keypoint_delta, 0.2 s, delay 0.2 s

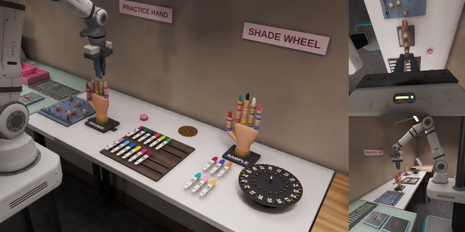R -280 509 1253, 1 100 0, 57 -1 82, 15. Base. Camera 1558, 2 49 87, 100 -4 0

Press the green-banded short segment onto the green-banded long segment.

R500526499509499513492500489 B500500500
